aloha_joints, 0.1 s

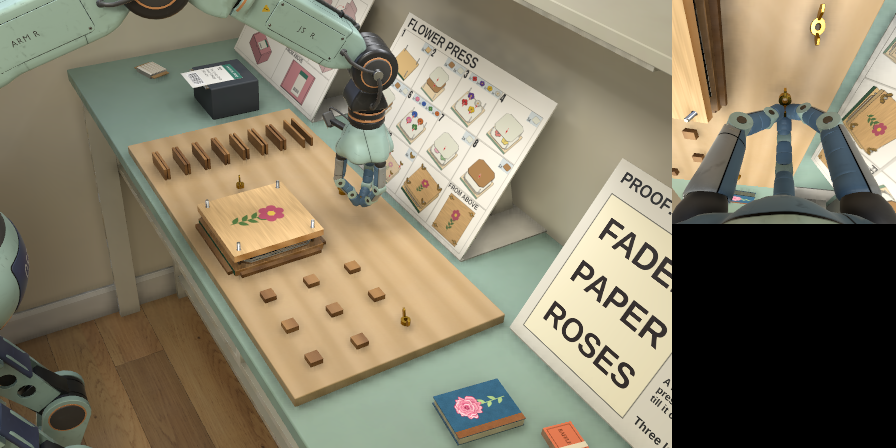R joints 6 54 62 1 57 3, 628 -71 869, 0 1 -100, 99 -17 0, 0, tips 0 -7 147, 8 6 147, -6 4 146. Torso joints 283. Base. Camera 161 -1090 1632, 31 75 -59, 93 -36 3
[0.111, 0.934, 1.087, 0.024, 0.993, 0.047, 0.00, 0.000, -0.007, 0.147, 0.008, 0.006, 0.147, -0.006, 0.004, 0.146, 0.283, 0.000, 0.000, 0.000]

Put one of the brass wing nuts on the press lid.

[0.120, 0.876, 1.162, 0.029, 0.980, -0.411, 0.00, 0.000, -0.002, 0.145, 0.002, 0.000, 0.143, -0.002, 0.001, 0.144, 0.283, 0.000, 0.000, 0.000]
